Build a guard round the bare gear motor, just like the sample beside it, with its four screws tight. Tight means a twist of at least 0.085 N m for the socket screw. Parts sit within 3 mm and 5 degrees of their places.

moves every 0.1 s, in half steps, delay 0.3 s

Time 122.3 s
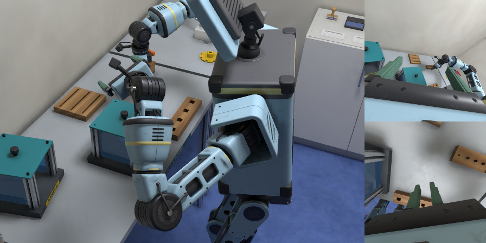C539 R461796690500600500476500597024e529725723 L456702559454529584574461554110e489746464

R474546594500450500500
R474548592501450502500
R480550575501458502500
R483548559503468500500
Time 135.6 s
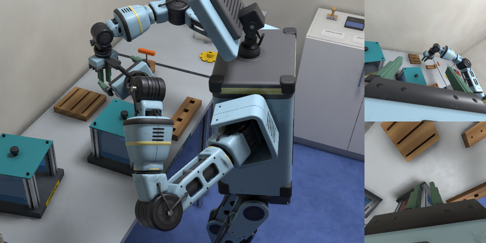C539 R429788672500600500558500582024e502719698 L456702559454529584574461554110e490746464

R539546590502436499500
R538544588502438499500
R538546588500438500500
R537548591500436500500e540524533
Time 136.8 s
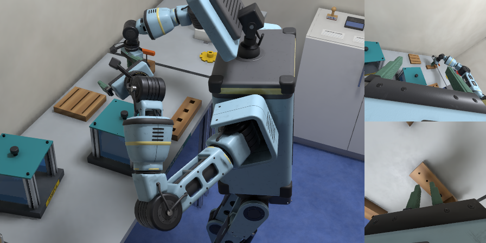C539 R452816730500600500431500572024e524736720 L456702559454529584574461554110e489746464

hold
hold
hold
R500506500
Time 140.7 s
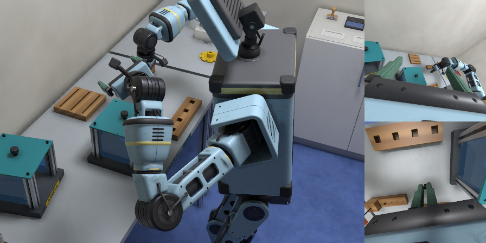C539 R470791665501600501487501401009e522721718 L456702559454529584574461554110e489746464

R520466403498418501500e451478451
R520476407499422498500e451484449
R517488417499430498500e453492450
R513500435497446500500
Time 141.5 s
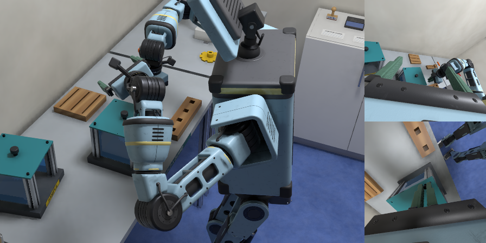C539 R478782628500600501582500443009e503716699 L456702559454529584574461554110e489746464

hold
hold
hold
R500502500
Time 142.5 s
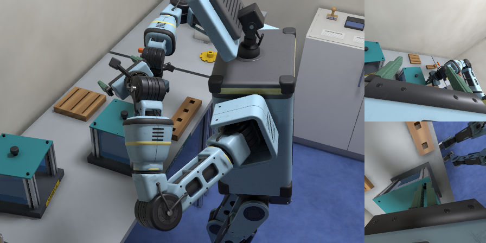C539 R478787626500600501585500447009e502718698 L456702559454529584574461554110e489746464

R502510499
R501510502
R500508500
R500500500
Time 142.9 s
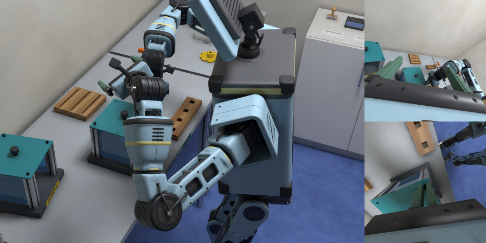C539 R479789626500600501585500447009e501720698 L456702559454529584574461554110e489746464

hold
hold
hold
hold
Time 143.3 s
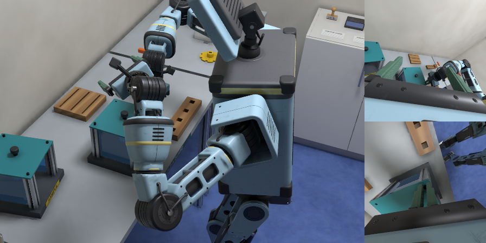C539 R479789626500600501585500447009e501720698 L456702559454529584574461554110e489746464

hold
R500500500500522500500
R500500500500548500500
R500500500500576500500
R500500500500596500500e502492499
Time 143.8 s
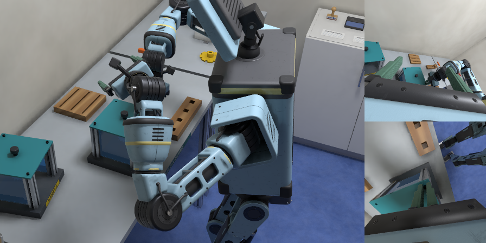C539 R479789626500600501584500445009e501720698 L456702559454529584574461554110e489746464

R500500500500606500500
R500500500501610502500
R500500500500610500500e499490498
R500500500500610500500
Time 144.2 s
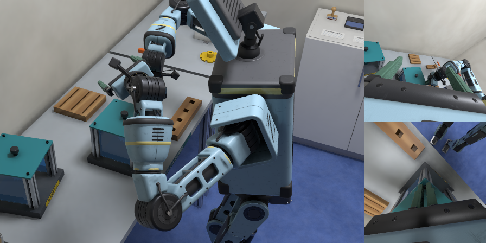C539 R479789627500600501538500407009e502719698 L456702559454529584574461554110e490746464

R500500500500608500500
R500500500501610502500e500492497
R500500500501610502500
R500500500500608500500e500490497
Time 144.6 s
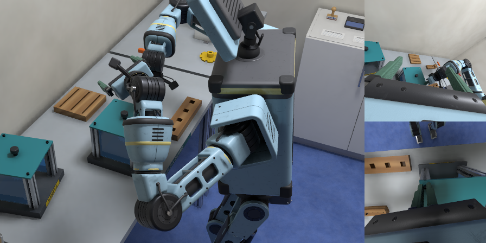C539 R479789627500600501449501414009e502718698 L456702559454529584574461554110e489746464

R500500500500608500500
R500500500500610500500e500490497
R500500500500610500500
R500500500500610500500
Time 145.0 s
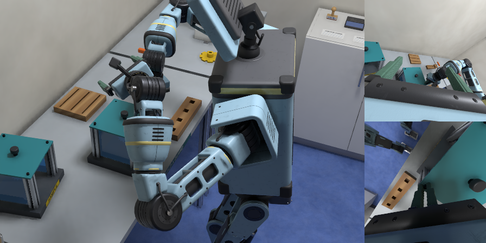C539 R479789627500600501405501468009e502716697 L456702559454529584574461554110e489746464

R500500500500608500500e500488497
R500500500500610500500
R500500500500610500500
R500500500501610502500e501488494
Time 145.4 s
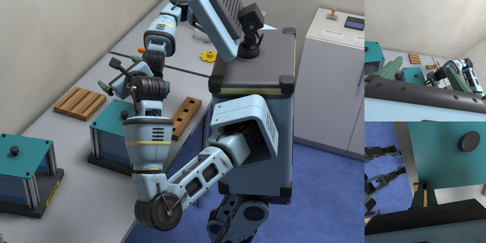C539 R479789627500600501412500547009e502714697 L456702559454529584574461554110e489746464

R500500500501610502500
R500500500500608500500e501486494
R500500500498608501500
R500500500500610500500
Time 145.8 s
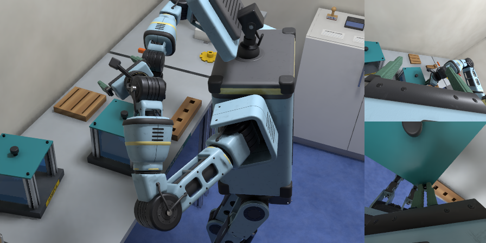C539 R479789627500600501474499597009e502712696 L456702559454529584575461554110e489746464

R500500500500610500500e501486494
R500500500500610500500
R500500500501610502500
R500500500501606502500e500486493
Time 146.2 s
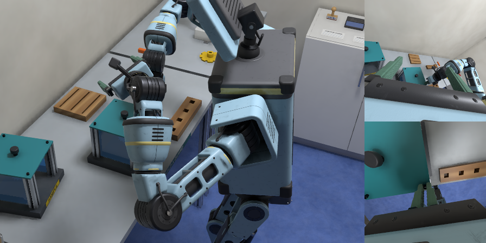C539 R479789627501600501552499585009e502709695 L456702559454529584574461554110e489746464

R500500500500586500500
R500500500500562500500
R500500500500534500500
hold
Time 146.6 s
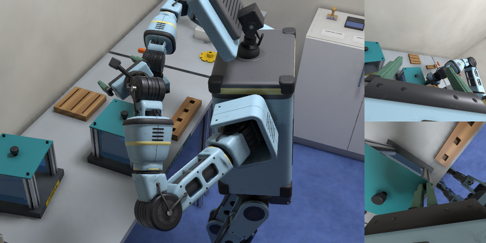C539 R479789626500600501597500523009e502707694 L456702559454529584574461554110e489746464

R500500500500502500500
hold
R500500500500500500515
R500500500500500500509
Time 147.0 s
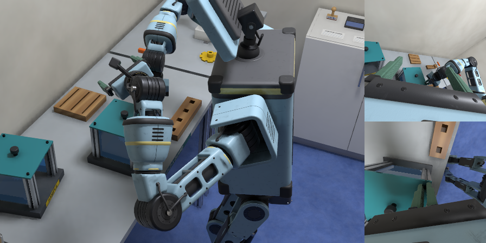C539 R479789626500600501600500502009e502706694 L456702559454529584574461554110e489746464

hold
hold
R500498500
R500488500
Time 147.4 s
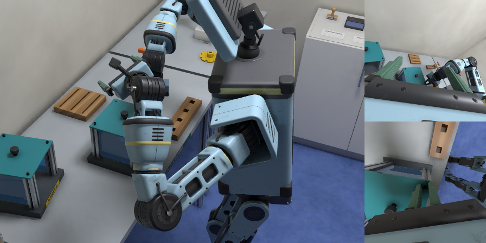C539 R479789626500600501600500502018e502706694 L456702559454529584574461554110e489746464

R498472501
R499450506500496500500e519470506
R498436514500490500500
R494450536500476500500
R489480561500460500506
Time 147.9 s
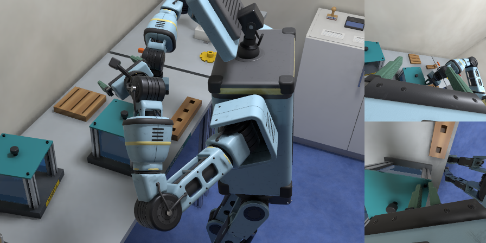C539 R479785627500600501600500502018e504703694 L456702559454529584574461554110e489746464

R484506585500444500500
R483526600500434500500
R483536605501432502500e550540560
R483538605501430502500e549538551
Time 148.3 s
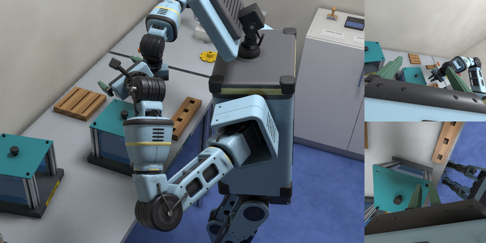C539 R477777636500600500597500525024e512704704 L456702559454529584574461554110e489746464

R482536603503428500500e551534547
R482538606502428499500e549536541
R482536606501430502500e547532535
R483538608501430502500
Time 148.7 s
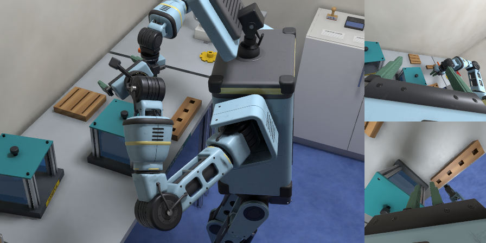C539 R473784658499600500572500569024e523713717 L456702559454529584574461554110e489746464

R483536605502428499500
R482534606502428499500
R483536605501428502500
R482536603501430502500e517518510
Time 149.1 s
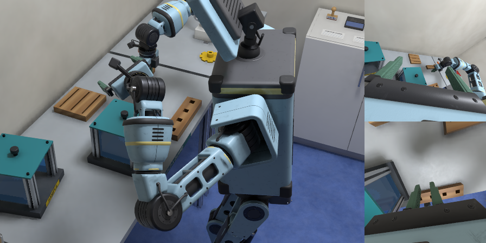C539 R469792681499600500528501596024e532720723 L456702559454529584574461554110e489746464

R482536603503430500500e508514504
R482534603503430500500e501518502
R482534603500428500500e494520499
R482538606500428500500
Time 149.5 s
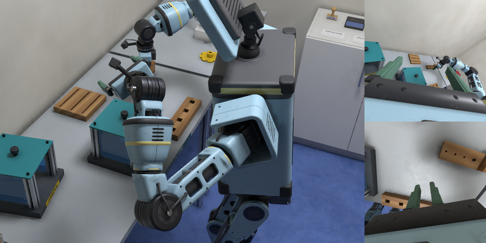C539 R465800704499600499476501597024e536725726 L456702559454529584574461554110e489746464

R482538606503428500500
R483536600503432500500
R486540584502442499500
R488542562500456500500
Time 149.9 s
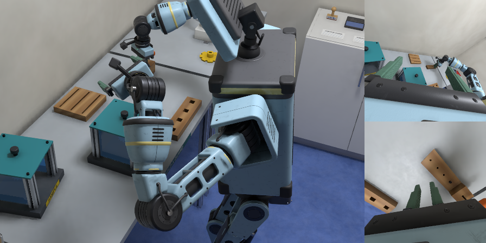C539 R461808726500600499431501572024e533730725 L456702559454529584574461554110e489746464

R491536536501472502500
R496524515501488502500
R498512504
hold
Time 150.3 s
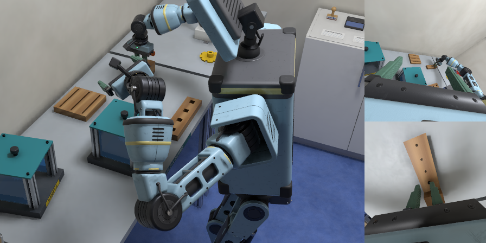C539 R458817743501600499409501541024e527737722 L456702559454529584574461555110e489746464

hold
hold
R499506498
R500512500
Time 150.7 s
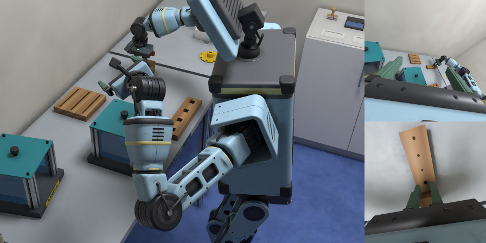C539 R458819744500600499408500538024e526738721 L456702559454529584574461554110e489746464

R500522500
R500526500
R499524498e491506494
R500516500
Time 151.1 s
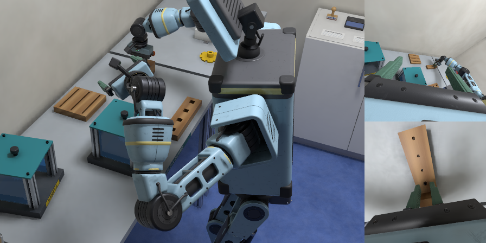C539 R458822744500600499408500538024e526740721 L456702559454529584574461554110e489746464

R500506500
hold
R500502500
R500502500500498500476
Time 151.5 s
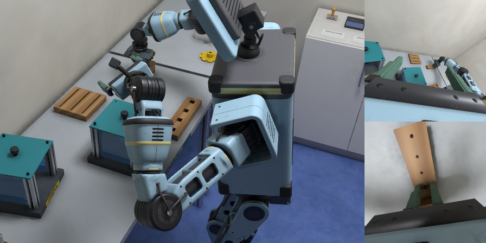C539 R457825744500600499408500538024e524741720 L456702559454529584574461554110e489746464

hold
R500500500500500500500
hold
hold
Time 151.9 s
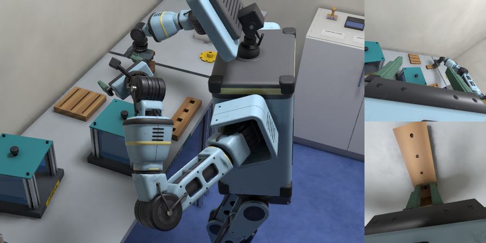C539 R457825744500600499407500538015e524741720 L456702559454529584574461554110e489746464

hold
R500486500
R499472498500498500500
R499454488500492500500
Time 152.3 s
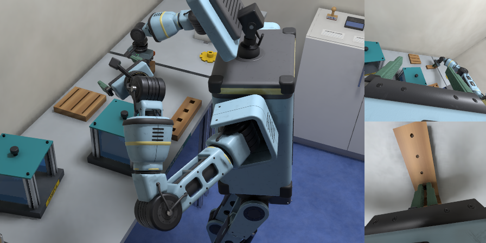C539 R457825744500600499407500538009e524741720 L456702559454529584574461554110e489746464

R495442472500482500500
R490440448500464500500
R487448426500450500500e508466504
R484456408499438498500e500468500
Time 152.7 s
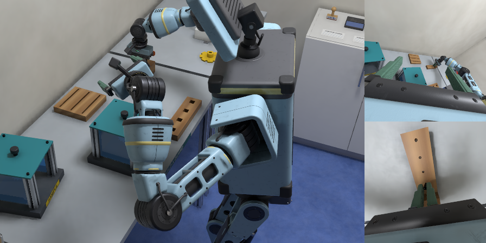C539 R457815740500600499404500528009e527736722 L456702559454529584575461554110e489746464

R484462401499432498500e492474496
R485468398499430498500
R480460399498430501500
R485464398500430500500
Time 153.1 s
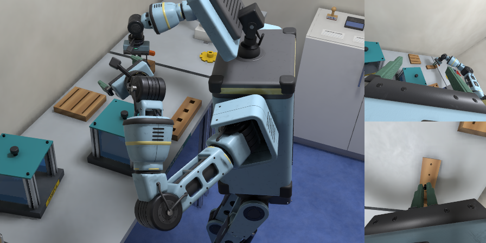C539 R454807723501600499401501488009e528730722 L456703559454529584574461554110e489746464

R483464399500430500500e472478481
R482462398500432500500e466476475
R482464398499432498500e463480472
R483466399499432498500e461484469
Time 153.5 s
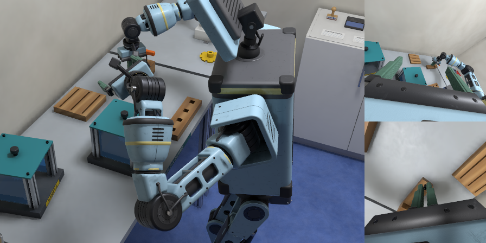C539 R451799701500600500420500440009e523726719 L456702559454529584574461554110e489746464

R483464399500430500500e459482466
R483464399500430500500e459482463
R483464397500430500500e456484458
R483462399500432500500e455484453
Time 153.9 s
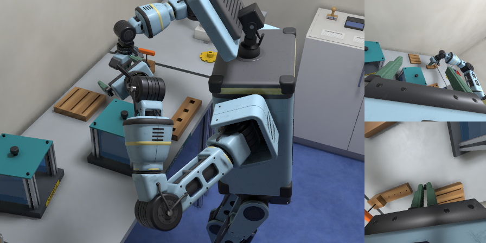C539 R447791679500600500460500408009e515721713 L456702559454529584574461554110e490746464

R483464399498432501500e456484448
R485472406499434498500e458488447
R485478413500440500500e460492447
R490502434500454500500e468504459
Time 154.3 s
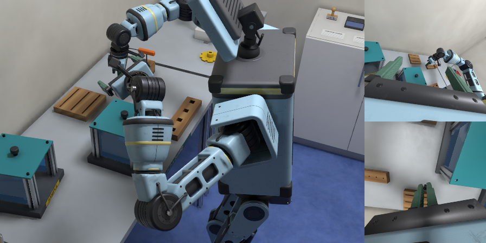C539 R444783658500600500512500401009e505718702 L456702559454529584574461554110e489746464

R492516454498470501500
R497526478498484501500
R498524494
R500512500500500500500
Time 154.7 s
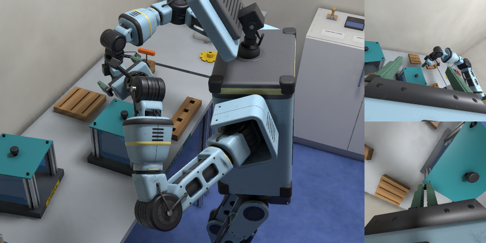C539 R442782642500600500545500411009e499718693 L456702559454529584574461554110e490746464

R500504500
hold
hold
hold
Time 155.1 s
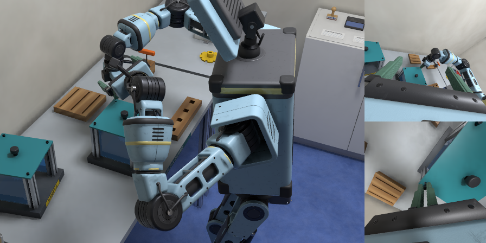C539 R442785642500600500548500412009e498720693 L456702559454529584574461554110e490746464

R500504500
R500506500
R500508500
R500510500
R500512500
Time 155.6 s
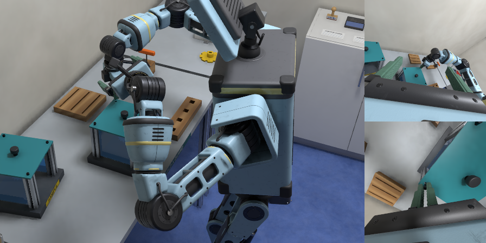C539 R442786642500600500548500412009e498720692 L456702559454529584574461554110e490746464

R501512502
R501510502
R500510500
R500508500
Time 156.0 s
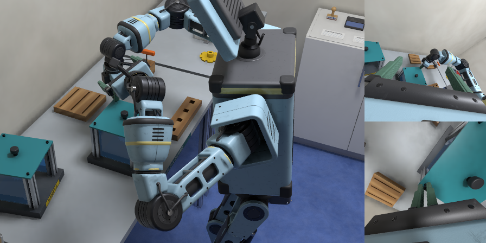C539 R442788642500600500548500412009e498721693 L456702559454529584574461554110e490746464

R500500500
hold
hold
hold
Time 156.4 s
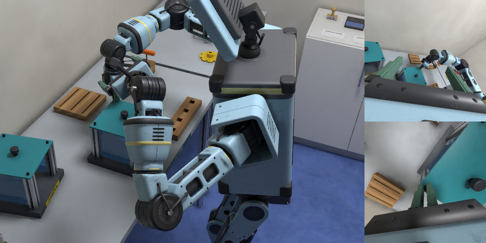C539 R442789642500600500547500412009e498722693 L456702559454529584574461554110e490746464

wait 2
R500500500500522500500 L498506504501498492460
R500500500500548500500 L496512508506494481460
R500500500500576500500 L492522513512488462460
R500500500500598500500e500490497 L489532520514482444460
